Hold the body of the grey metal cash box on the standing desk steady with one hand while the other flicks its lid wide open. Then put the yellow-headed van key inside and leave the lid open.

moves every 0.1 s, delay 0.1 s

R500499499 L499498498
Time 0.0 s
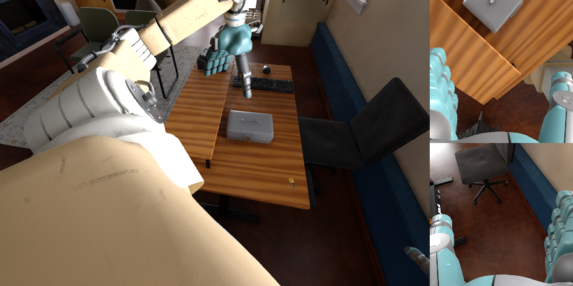C552 R657635250540558571585505448156t500404681i543593684m514593684r486593684l457593684e567608150 L519586398501600500556500417156t500597680i543407683m514407683r486407683l457407683e447550367

R500501499 L499500498
R499506499e502508503 L499506498e505512501
R499513498e502516502 L499513498e505520501
R499520498e502521503 L499519498e505525501
R500523499e500522504 L499523498e505527500
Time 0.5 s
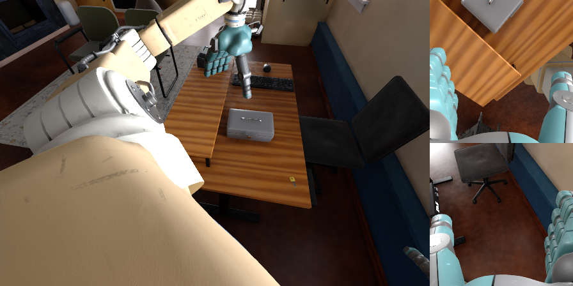C552 R656635250540558571585505448156t500404681i543593684m514593684r486593684l457593684e567607150 L519587398500600500556500417156t500597680i543407683m514407683r486407683l457407683e447549367

R500524499e500522505 L499523498e504527500
R500520499e502521503 L499519498e505525500
R500519498e502521503 L499518498e505524501
R500519498e502521502 L499518498e505524501
R499519498e502521503 L499518499e505524501
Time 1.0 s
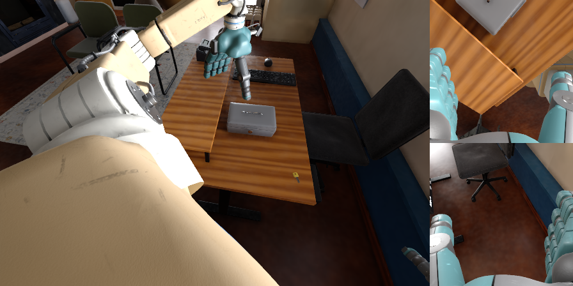C552 R656637250540558571585505448156t500404681i543593684m514593684r486593684l457593684e566608151 L519588397500600500556500417156t500597680i543407683m514407683r486407683l457407683e447550367

R499518499e502521503 L500517499e505524501
R500519499e502521503 L500518498e505524501
R500518499e503520503 L499517498e504523501
R500514498e504519501 L499514498e504520502
R500506499e505513500 L499506498e505514502
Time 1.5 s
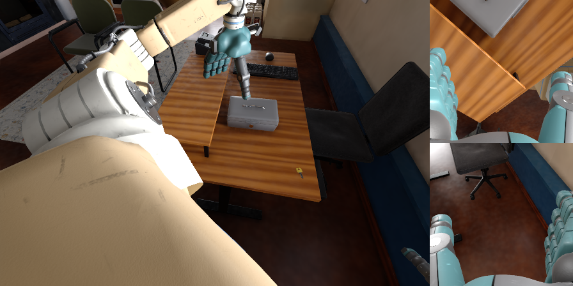C552 R656636249540558571585505448156t500404681i543593684m514593684r486593684l457593684e566608150 L518588397500600500556500417156t500597680i543407683m514407683r486407683l457407683e446549367

hold
hold
hold
hold
hold
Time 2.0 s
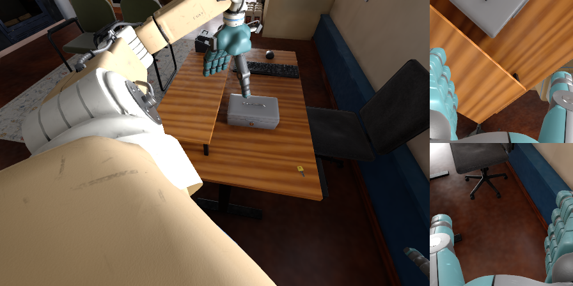C552 R656634249540558571585505448156t500404681i543593684m514593684r486593684l457593684e566608149 L518586397501600500556500417156t500597680i543407683m514407683r486407683l457407683e446549367

L509499501497494494500t500494500i500506500m500506500r500506500l500506500
L520499504493488487500t500489500i500511500m500511500r500511500l500511500
L526499505488482482500t500488500i500512500m500512500r500512500l500512500
L529498505484478480500t500490500i500511500m500511500r500511500l500511500
L527498504482476480500t500490499i500511500m500511500r500511500l500511500
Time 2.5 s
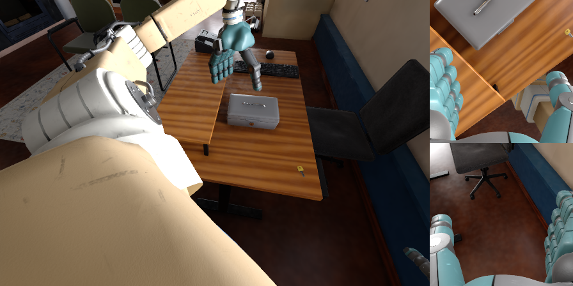C552 R656635249540558571585505448156t500404681i543593684m514593684r486593684l457593684e566608149 L530586399526595485571471436139t500585681i543420684m514420684r486420684l457420684e445548367

L524498502481476481500t500490500i500511500m500511500r500511500l500511500
L520498500479476482500t500490500i500504500m500504500r500504500l500504500
L516498499477477484500t500495500i500504500m500504500r500504500l500504500
L512499499476478485500i500503500m500503500r500503500l500503500
L510500499475479486500t500497500
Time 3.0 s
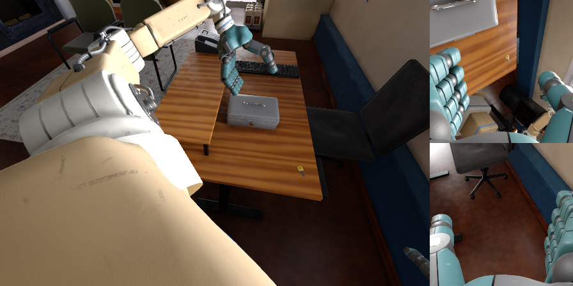C552 R656635249540558571585505448156t500404681i543593684m514593684r486593684l457593684e566608149 L541586400563571468573432491120t500575681i543429684m514429684r486429684l457429684e439550364

L508499499474479486500i500502500m500502500r500502500l500502500
L507498499474479486500t500501500i500499500m500499500r500499500l500499500
L505497501474480487500t500496500i500502500m500502500r500502500l500502500
L504495503474480487500t500500499i500501500m500501500r500501500l500501500
L504493507475479487500t500498500
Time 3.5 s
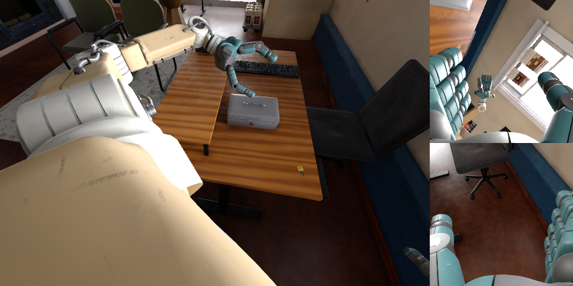C552 R656635249540558571585505448156t500404681i543593684m514593684r486593684l457593684e567608149 L546585401587539470549427548116t500573681i543431684m514431684r486431684l457431684e432555360

L503492510475479487500t500491501i500504500m500504500r500504500l500504500
L501491514475479486500t500499500i500501500m500501500r500501500l500501500
L500489518475478486500t500494500i500502500m500502500r500502500l500502500
L499489522475477488500t500502499i500498500m500498500r500498500l500498500
L499489525476477489500
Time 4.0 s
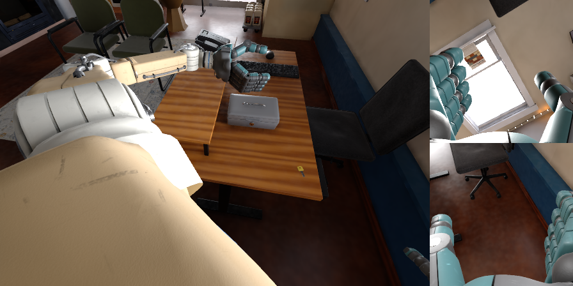C552 R656635249540558571585505448156t500404681i543593684m514593684r486593684l457593684e567608149 L547580411600505502500461592109t500568681i543433684m514433684r486433684l457433684e423560352

L499491527475477489500
L498494527475478491500
L498497525474479493500t500502500
L499500522474480495500
L500502514480486497500
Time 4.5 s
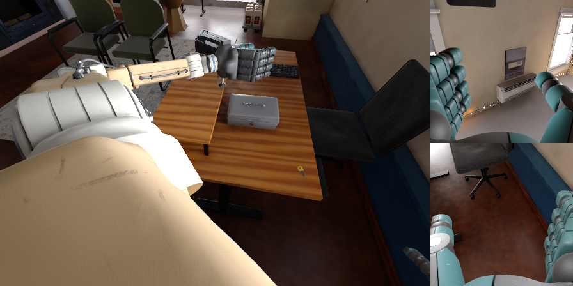C552 R656635249540558571585505448156t500404681i543593684m514593684r486593684l457593684e567608150 L547578427592501538462507592113t500571680i543432684m514432684r486432684l457432684e421561351

L500502505487492499500
L500501501489494500500
L500501500490495500500
L499500500491495499500
L498501500490495499500
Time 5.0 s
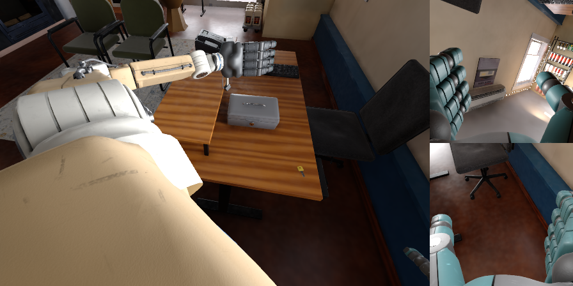C552 R656635249540558571585505448156t500404681i543593684m514593684r486593684l457593684e567608150 L548582432586512550449531580114t500571680i543432684m514432684r486432684l457432684e423562352

L499503500487493500500
L501510498478491500500
L502517495471491500500
L502521491468493500500
L502521487468494499500
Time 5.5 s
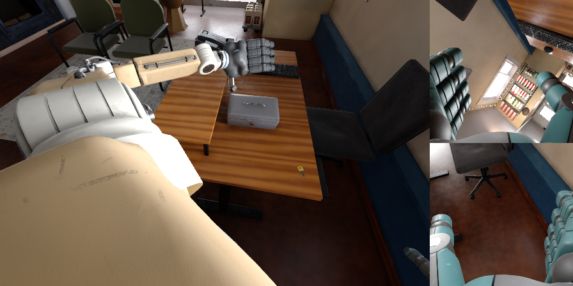C552 R656635249540558571585505448156t500404681i543593684m514593684r486593684l457593684e567608150 L549589432578533553439559553114t500571680i543432684m514432684r486432684l457432684e425561353

L502521485467494498500
L502522484467494498500
L501522482467494497500
L500521481467493496500
L500520480467493495500
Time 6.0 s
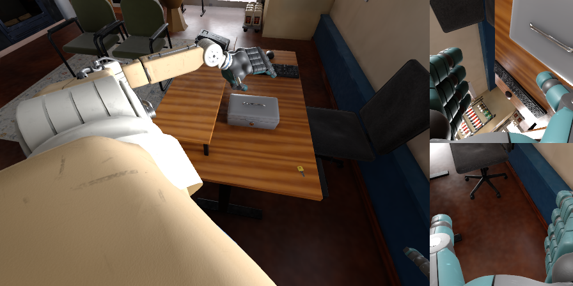C552 R656635249540558571585505448156t500404681i543593684m514593684r486593684l457593684e566608150 L550605423575559530440580495114t500571680i543432684m514432684r486432684l457432684e431564356

L500520480468493495500
L499519481468492495500
L499518482470492495500
L499513485476494496500
L499508489484497498500
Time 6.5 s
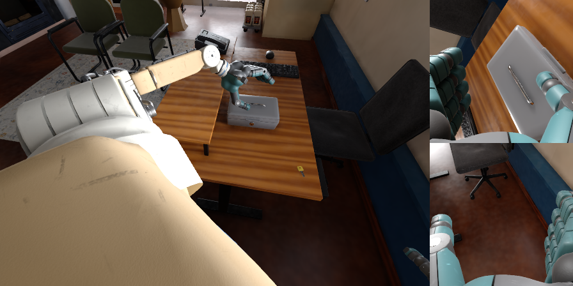C552 R656635249540558571585505448156t500404681i543593684m514593684r486593684l457593684e566608149 L550615414578562506450568446114t500571680i543432684m514432684r486432684l457432684e435570355

hold
L499499497499499500500
hold
hold
L500510495500501500500
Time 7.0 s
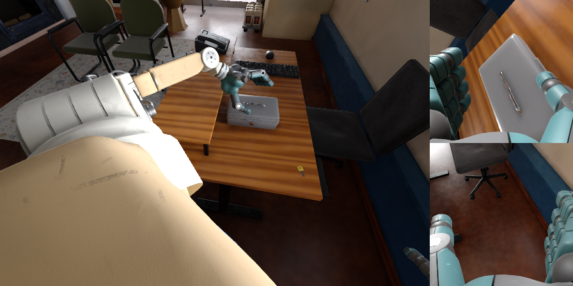C552 R656635249540558571585505448156t500404681i543593684m514593684r486593684l457593684e567608150 L550617412579562502452563438114t500571680i543432684m514432684r486432684l457432684e436571354

L501522490500501501500
L502525489
L501522491
L500520493501501500500
L500518494
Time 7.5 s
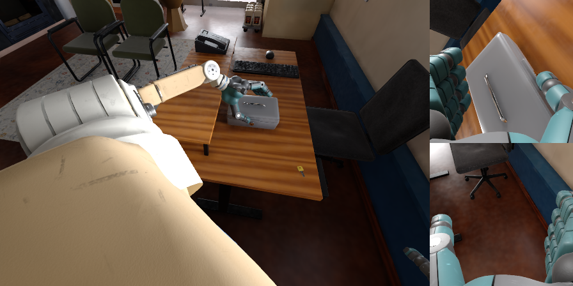C552 R656635249540558571585505448156t500404681i543593684m514593684r486593684l457593684e566608150 L550630408578562501451563439114t500571680i543432684m514432684r486432684l457432684e438580350

L500516496
L500513498500500501500
L500507498
L500501498
hold
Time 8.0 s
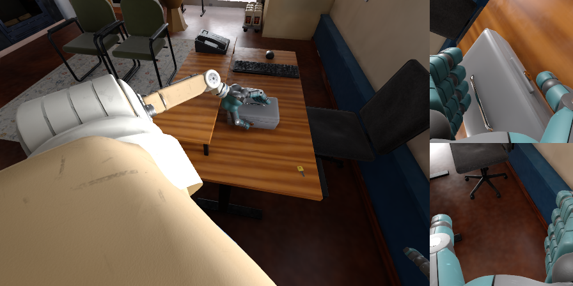C552 R656635249540558571585505448156t500404681i543593684m514593684r486593684l457593684e566608149 L551637407578563501450562440114t500571680i543432684m514432684r486432684l457432684e440584348

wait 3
L499496499
L499495498
hold
hold
Lt500499500
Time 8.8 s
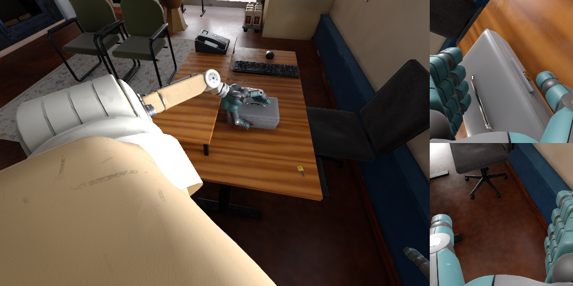C552 R656635249540558571585505448156t500404681i543593684m514593684r486593684l457593684e566608150 L550636407578563501450562440114t500571680i543432684m514432684r486432684l457432684e440584348

Lt500494500i500506500m500506500r500506500l500506500
Lt500488500i500511500m500511500r500511500l500511500
Lt500488500i500511500m500511500r500511500l500511500
Lt500488500i500511500m500511500r500511500l500511500
Lt500488500i500511500m500511500r500511500l500511500
Lt500499500i500499500m500499500r500499500l500499500
Lt500495500i500500499m500500499r500500499l500500499
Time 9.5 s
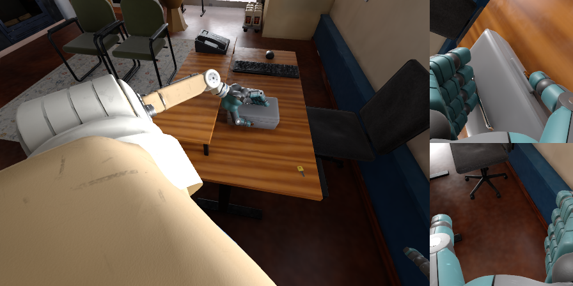C552 R656635249540558571585505448156t500404681i543593684m514593684r486593684l457593684e566608150 L551636407578563501450562440089t500559681i543444684m514444684r486444684l457444684e440584348

Lt500487500i500503500m500503500r500503500l500503500
Lt500480499i500508500m500508500r500508500l500508500
Lt500482498l500508500
Lt500480497i500510499m500510499r500510499l500511499
Ll500511499
hold
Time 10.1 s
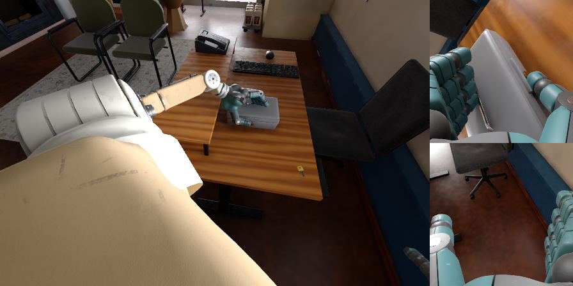C552 R656635249540558571585505448156t500404681i543593684m514593684r486593684l457593684e567608150 L551636407578562502451563440084t500556680i543445683m514445683r486445683l457445683e439584348

hold
R491501518502495499500 L505498493
R482503537503490499500 L511498487
R479503545504489498500 L517498481
R480503544504488498500 L520499476
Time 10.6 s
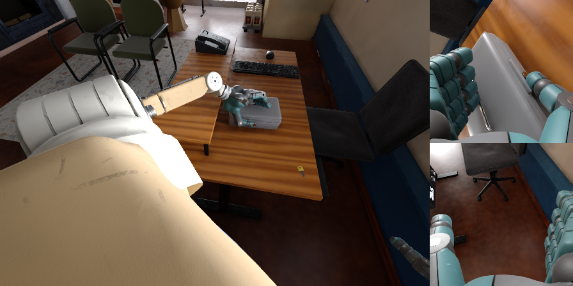C552 R651636260534555576590505456156t500404681i543593684m514593684r486593684l457593684e565611157 L554636404578562503452565441080t500554680i543448683m514448683r486448683l457448683e439585347

R480504543504488499500 L523500473t500481498i500511500m500511500r500511500l500511500
R480503543503489499500 L525500471t500507502i500501501m500501501r500501501l500501501
R479503543503489499500 L525499470t500511502l500498501
R483502535503490499500 L519500475
R491500516 L509499487i500499500m500499500r500499500l500498500
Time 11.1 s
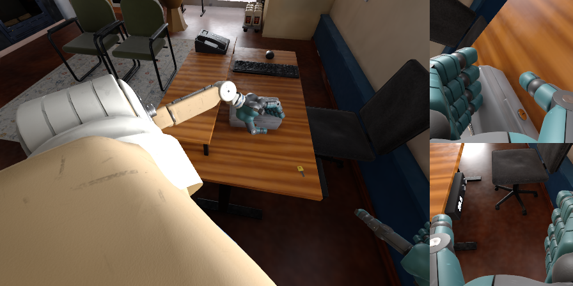C552 R640638285519549585597504476156t500404681i543593684m514593684r486593684l457593684e562616177 L566636389578563502451563440066t500545680i543454684m514454684r486454684l457454684e445593341

hold
Ll500499500
hold
hold
L498490501500500500500t500505500i500497500m500497500r500497500l500496500
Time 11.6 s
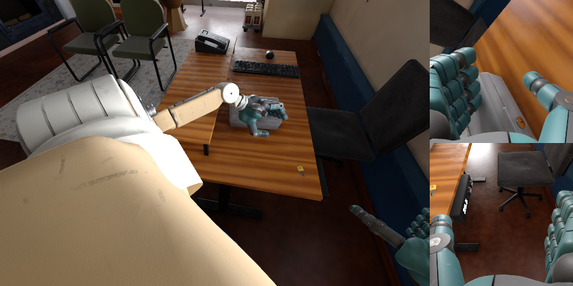C552 R639638287517548586598504479156t500404681i543593684m514593684r486593684l457593684e562616181 L567636387578563501451563440071t500549680i543452684m514453684r486453684l457452684e446595340

L496483504t500510500i500491500m500491500r500491500l500489500
R499498499 L494480508t500515500i500486500m500486500r500486500l500484500
L493481511500499500500t500518500i500483500m500483500r500483500l500483500
L489484515t500515500i500487500m500487500r500487500l500487500
L485489519500498500500
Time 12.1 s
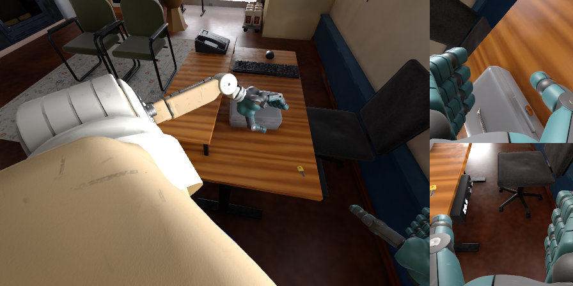C552 R638638287517548586598504479156t500404681i543593684m514593684r486593684l457593684e562616181 L564628393578563502451562439105t500566681i543435684m514435684r486435684l457435684e442588346

L482493523
L482497523500498499500
L485501518500498499500
L488505512500498500500
L493509506
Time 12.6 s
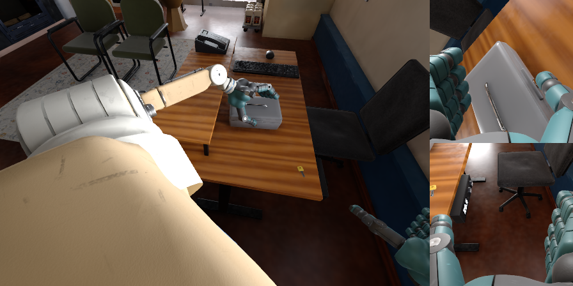C552 R639638287517548586598504479156t500404681i543593684m514593684r486593684l457593684e562616180 L556627404578562504453562437113t500571681i543432684m514432684r486432684l457432684e439582349

L496512502
L498512500
L499512499
L500511498
L499510498
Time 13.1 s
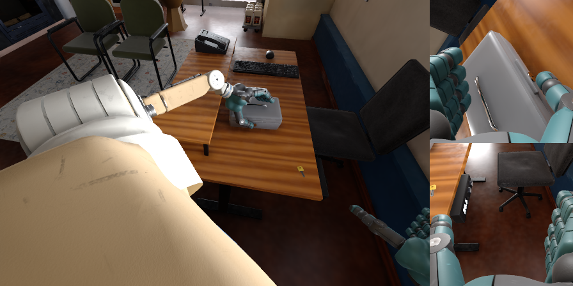C552 R639638287517548586598504479156t500404681i543593684m514593684r486593684l457593684e562616180 L554635405578563504454562437113t500571681i543432684m514432684r486432684l457432684e440585347

L499504498
hold
L500498499
hold
Lt500498500i500502500m500502500r500502500l500502500
Lt500492500i500508500m500508500r500508500l500508500
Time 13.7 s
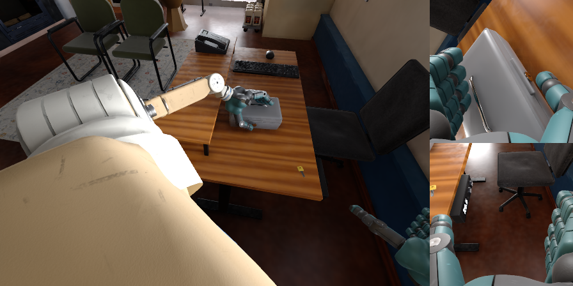C552 R639638287517548586598504479156t500404681i543593684m514593684r486593684l457593684e562616180 L554637405578563505454562437113t500571681i543432684m514432684r486432684l457432684e441587346

Lt500489500i500511500m500511500r500511500l500511500
Lt500489500i500511500m500511500r500511500l500511500
Lt500489500i500511500m500511500r500511500l500511500
Lt500489500i500512500m500512500r500512500l500499500
Lt500498500i500500499m500500499r500500499l500501500
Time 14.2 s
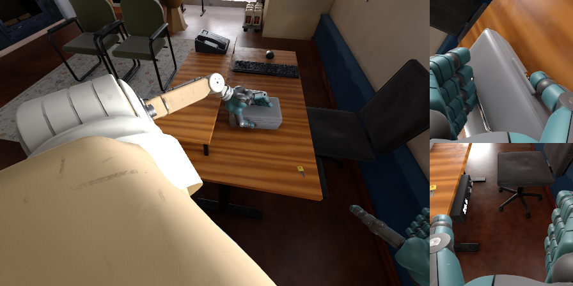C552 R639638287517548586598504479156t500404681i543593684m514593684r486593684l457593684e562616180 L555637405578563505454562437090t500560681i543444684m514444684r486444684l457444684e441587346

Lt500490500i500502500m500502500r500502500l500502500
Lt500483499i500506500m500506500r500506500l500506500
Lt500481499i500508500m500508500r500508500l500509500
Lt500480498i500511499m500511499r500511499l500512499
Ll500513499
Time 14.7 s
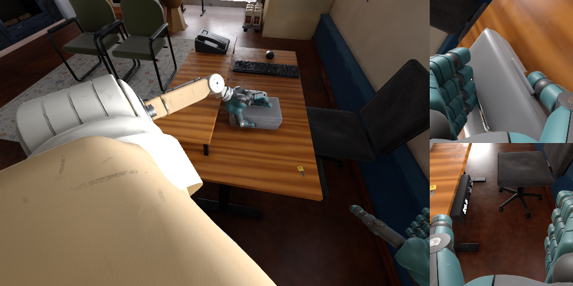C552 R639638287517548586598504479156t500404681i543593684m514593684r486593684l457593684e562616181 L554637405578562505454563437087t500556680i543444684m514444684r486444684l457444684e441587346

hold
Ll500511499
hold
R499499500 L500498498
R496500509501498499500 L502498495
R492500518502495499500 L505498492
R490501523502494499500 L509498488
R490502522501495500500 L512498484
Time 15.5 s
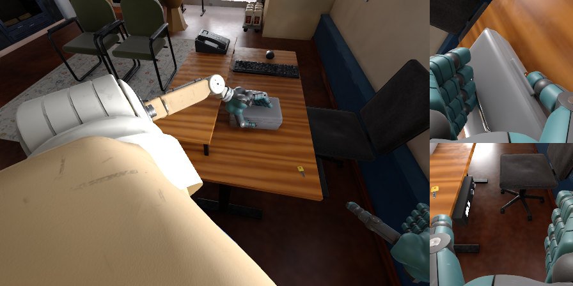C552 R636639293513547588599503484156t500404681i543593684m514593684r486593684l457593684e563616186 L556638404578562506455563437085t500555680i543444683m514444683r486444683l457444683e441588345

R491502521501495500500 L515499480
R491502520502495499500 L518499477
R491502521502495499500 L521499473
R490503522501496499500 L524499471
R490502522501496499500 L525499470
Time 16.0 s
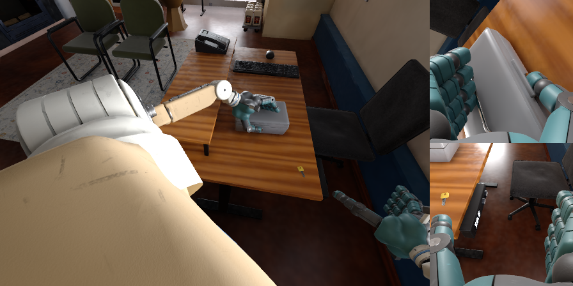C552 R632641304506544589600502492156t500404681i543593684m514593684r486593684l457593684e563616194 L562637396578562506455563437085t500554680i543444683m514444683r486444683l457444683e444592341

R491503520501496500500 L525499469
R492504519502496500500 L526500468
R492505518502497499500 L527500468
R492505518501497499500 L526500468
R492504517500497500500 L525500469
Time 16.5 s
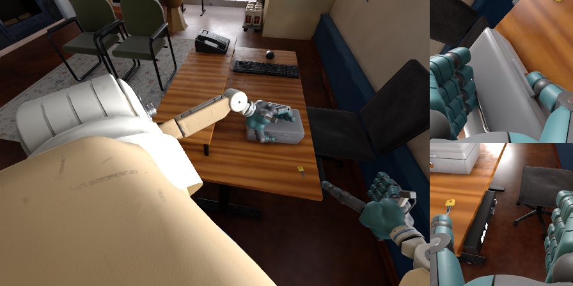C552 R627644317500542591600501500156t500404681i543593684m514593684r486593684l457593684e564614203 L575637381578562507455563437084t500554680i543444683m514444683r486444683l457444683e452602333

R492505516500498500500 L525500468498502500500
R493505515501498500500 L526500468
R494505514501498500500 L524501470499502500500
R494505514501498499500 L522501472
R493505513 L518501476
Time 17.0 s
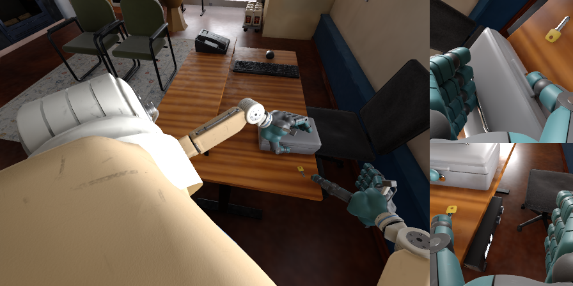C552 R622648327495540591600501505156t500404681i543593684m514593684r486593684l457593684e566611212 L589637365578562506454563437084t500554680i543444683m514444683r486444683l457444683e466612320

R494504512500499500500 L515501481
R497502506500499500500 L509501488
L504501493
hold
hold
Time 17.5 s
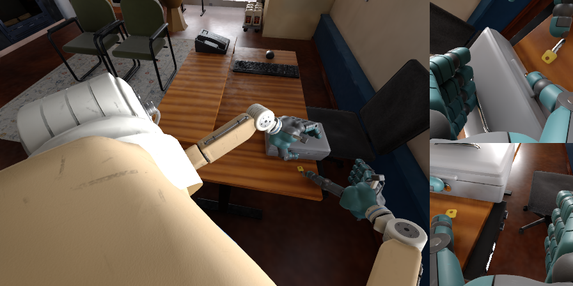C552 R621650332493540591600500507156t500404681i543593684m514593684r486593684l457593684e566609214 L593637360578562506454563438084t500554680i543444683m514444683r486444683l457444683e470614316

hold
R499498499
R498499507
R496501521
R496502529
R496503528
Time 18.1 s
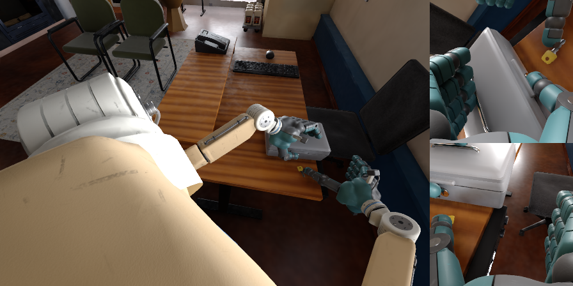C552 R620651338493540591600500507156t500404681i543593684m514593684r486593684l457593684e567608218 L593637360578562506454563437084t500554680i543444683m514444683r486444683l457444683e470614316

R499503522
R500502518
R501500514
R501499513500501500500
R501498512
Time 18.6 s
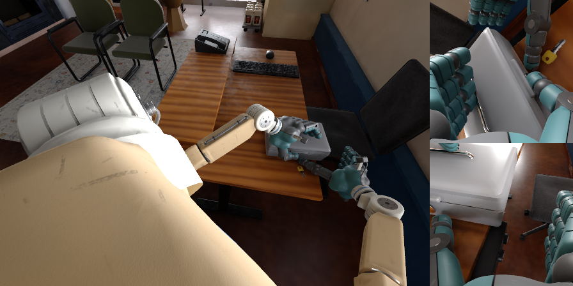C552 R619653350493540591600500507156t500404681i543593684m514593684r486593684l457593684e574599228 L593637359578562506454563437084t500554680i543444683m514444683r486444683l457444683e470614316

R501498512
R501496512
Rt500504502
Rt500506503
Rt500507504
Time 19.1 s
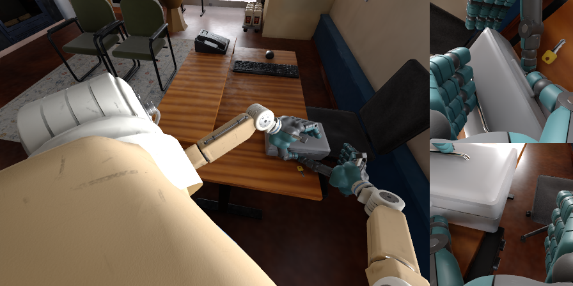C552 R620654354490541591599500511156t500399678i543593684m514593684r486593684l457593684e580591234 L593637360578562506454563438084t500554680i543444683m514444683r486444683l457444683e470613316

R497496506t500508504
Rt500509504 L502499496497501500500
Rt500509504 L502495497494501501500
Rt500509504 L502492498492501501500
Rt500509504 L501490497492501501500
Rt500510505 L501489497491501501500
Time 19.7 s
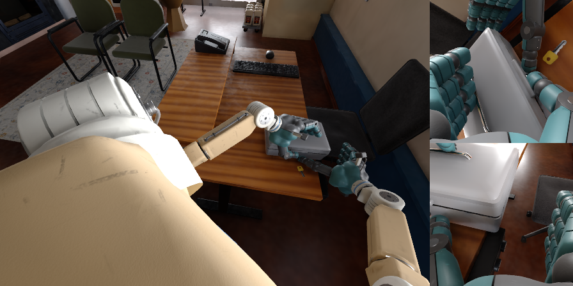C552 R620654354489541591599501511156t500401679i543593684m514593684r486593684l457593684e580591234 L593635361578563503454560434085t500554680i543444683m514444683r486444683l457444683e470612320

R499496504 L501489497491502501500
L501491496493502501500
Rt500510505 L501494494495501501500
Rt500511505
hold
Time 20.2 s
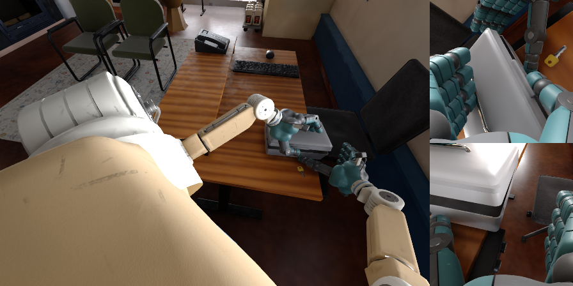C552 R620654354490541591599501511156t500402680i543593684m514593684r486593684l457593684e580591234 L593633362577563498454555430084t500554680i543444683m514444683r486444683l457444683e470610324

hold
R499496502t500511504 L502489499490502502500
R499496501 L503480506482502502500
L503476512481501502500
L502475515483501503500
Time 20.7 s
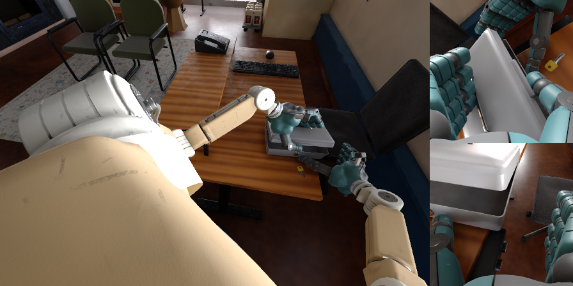C552 R620653354490540591599501510156t500405681i543593684m514593684r486593684l457593684e579592234 L594628364577563489453543423084t500553680i543444683m514444683r486444683l457443683e471606331

R500497502t500507503 L502471518487501502500
L502467521491501501500
R500496501t500505502 L502466527l500512500
Rt500503502 L503468533t500482497i500512499m500512499r500512499l500513499
R500497501t500502501 L504469538t500482497i500512500m500512500r500512500l500512500
